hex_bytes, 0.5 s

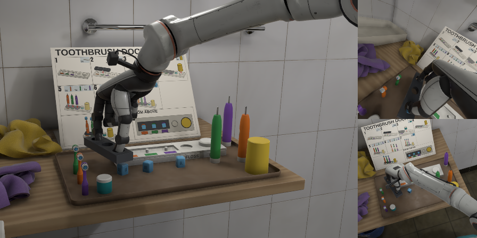R -159 317 960, -13 99 -11, -62 0 78, 45, tips 22 21 177, 21 113 178, 9 61 94, -14 58 84, -30 57 76. Camera 1190, 1 26 97, 100 -3 0

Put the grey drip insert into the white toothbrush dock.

68382F7828C380039AC6B80080080080080080080181F7C97F881F7CD7F28197DD
